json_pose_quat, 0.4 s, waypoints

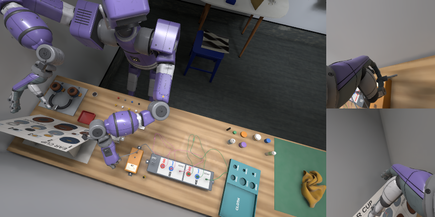R 529 -230 387, 73 28 -63, 44 -89 12, 96, tips 15 -12 123, 21 106 124, 4 106 125, -13 107 122. L 615 92 120, -2 19 -98, -84 -53 -9, 2, tips 18 -34 106, 20 -57 107, 6 -45 63, -10 -42 56. Base. Camera 615 303 961, -38 -6 -92, -27 96 5
{"right": {"position": [0.529, -0.230, 0.387], "rotation": [0.044, -0.872, -0.231, -0.429], "gripper": 0.096, "thumb": [0.015, -0.012, 0.123], "index": [0.021, 0.106, 0.124], "middle": [0.004, 0.106, 0.125], "ring": [-0.013, 0.107, 0.122]}, "left": {"position": [0.615, 0.092, 0.120], "rotation": [0.080, -0.872, 0.479, 0.053], "gripper": 0.002, "thumb": [0.018, -0.034, 0.106], "index": [0.020, -0.057, 0.107], "middle": [0.006, -0.045, 0.063], "ring": [-0.010, -0.042, 0.056]}, "base": [0.000, 0.000, 0.000]}

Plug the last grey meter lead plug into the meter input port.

{"left": {"position": [0.600, 0.120, 0.172], "rotation": [0.197, -0.749, 0.620, 0.127], "gripper": 0.000, "thumb": [0.019, -0.042, 0.102], "index": [0.020, -0.048, 0.103]}}
